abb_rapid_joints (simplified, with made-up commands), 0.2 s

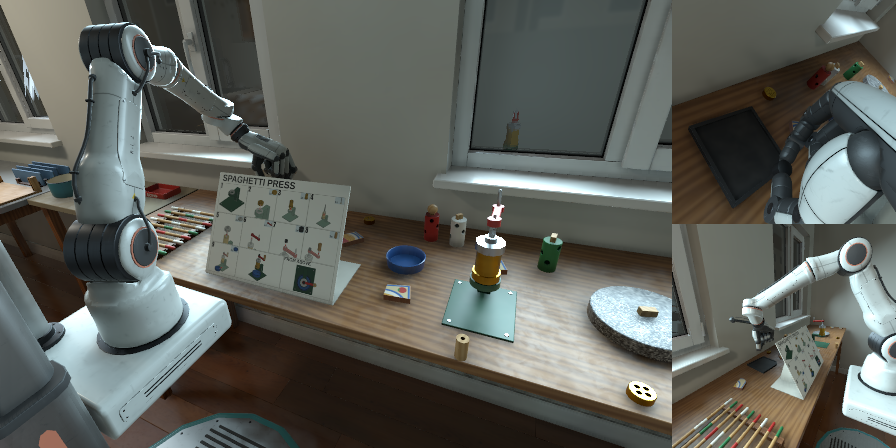R joints -21 25 95 -66 78 87, 660 75 972, 2 -3 -100, 39 -92 4, 4, tips 24 47 154, 26 82 156, 9 64 89, -15 61 80, -31 59 73. Torso joints 503. Base. Camera -248 -620 1397, 78 42 -46, 44 -89 -7
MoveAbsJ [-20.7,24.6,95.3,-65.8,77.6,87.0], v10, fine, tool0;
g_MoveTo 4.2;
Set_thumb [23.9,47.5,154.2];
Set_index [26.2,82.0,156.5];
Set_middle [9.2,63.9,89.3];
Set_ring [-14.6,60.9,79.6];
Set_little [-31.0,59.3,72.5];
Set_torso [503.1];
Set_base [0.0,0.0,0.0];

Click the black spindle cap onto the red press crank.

MoveAbsJ [-15.9,20.9,99.3,-66.9,78.4,87.1], v400, fine, tool0;
g_MoveTo 0.0;
Set_thumb [25.8,62.9,146.9];
Set_index [28.4,67.1,148.1];
Set_middle [9.3,63.9,89.2];
Set_ring [-14.9,61.4,79.2];
Set_little [-30.4,59.2,72.5];
Set_base [0.0,-0.2,0.0];
